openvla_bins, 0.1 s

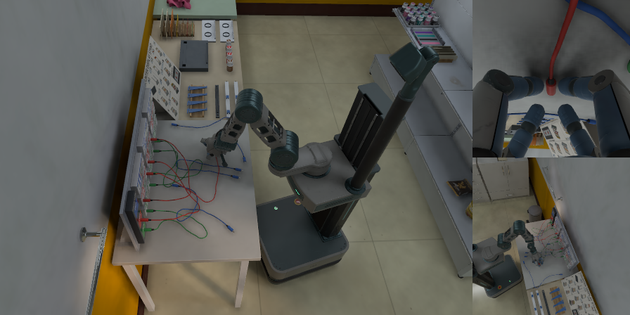R -120 -52 1754, -28 5 96, -87 -45 -23, 32, tips 0 -26 157, 25 0 157, 0 26 157, -25 0 157. Base. Camera 2189, 4 -61 -79

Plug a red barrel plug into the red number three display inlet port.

128 128 128 128 128 128 41 128 133 128 122 128 128 128 123 128 133 128 128 128 128 128
